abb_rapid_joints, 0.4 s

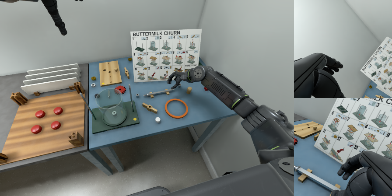R joints 36 45 -38 73 74 -44 9, 613 -284 92, 1 43 -90, 100 4 3, 28, tips 12 19 105, 20 59 105, 5 60 105, -9 34 55, -18 33 50. L joints 128 47 -99 115 77 -50 52, 525 66 521, 37 -21 -91, -78 46 -42, 81, tips 13 10 103, 18 -89 104, 3 -90 105, -11 -90 102, -24 -88 86. Torso joints 774. Base. Camera 127 -20 657, 60 -15 -79, -25 -97 0
T_ROB_R: MoveAbsJ [35.8,44.6,-38.0,72.7,73.9,-43.8,9.0], vmax, fine, tool0;
T_ROB_R: g_MoveTo 28.1;
T_ROB_R: Set_thumb [12.2,19.0,104.7];
T_ROB_R: Set_index [19.8,59.4,105.3];
T_ROB_R: Set_middle [4.9,59.8,105.3];
T_ROB_R: Set_ring [-8.7,34.3,55.0];
T_ROB_R: Set_little [-18.2,32.8,49.8];
T_ROB_L: MoveAbsJ [127.7,47.0,-98.6,114.7,76.5,-50.3,51.7], vmax, fine, tool0;
T_ROB_L: g_MoveTo 80.6;
T_ROB_L: Set_thumb [12.6,10.3,103.3];
T_ROB_L: Set_index [17.7,-89.0,104.2];
T_ROB_L: Set_middle [3.3,-89.5,105.2];
T_ROB_L: Set_ring [-10.5,-90.1,102.1];
T_ROB_L: Set_little [-23.6,-87.9,85.7];
Set_torso [773.9];
Set_base [0.0,0.0,0.0];

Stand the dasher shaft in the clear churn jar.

T_ROB_R: MoveAbsJ [39.7,38.6,-38.3,58.8,75.7,-43.3,2.5], vmax, fine, tool0;
T_ROB_R: g_MoveTo 28.0;
T_ROB_R: Set_thumb [12.3,18.8,104.8];
T_ROB_R: Set_index [19.8,59.5,105.2];
T_ROB_R: Set_middle [4.9,59.9,105.3];
T_ROB_R: Set_ring [-8.8,34.3,54.3];
T_ROB_R: Set_little [-18.2,32.8,49.2];
T_ROB_L: MoveAbsJ [127.8,47.0,-98.6,114.8,76.6,-50.4,51.7], vmax, fine, tool0;
Set_base [0.1,-0.1,0.0];
